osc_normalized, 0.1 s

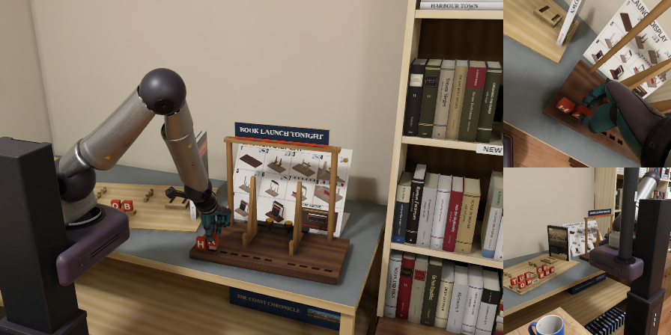R 377 -218 82, 0 -1 -100, 100 5 0, 11, tips 16 33 124, 24 58 126, 7 59 125, -10 43 56, -22 42 51. Base. Camera -788 -826 802, 86 35 -36, 38 -93 -1

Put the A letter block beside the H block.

[-0.002, 0.010, -0.003, 0.000, 0.000, 0.000, 1.00, 0.000, 0.000, 0.000, 0.000, 0.000, 0.000, 0.000, 0.000, 0.000, 0.000, 0.000, 0.000, 0.000, 0.000, 0.000, 0.000, 0.000, 0.000]
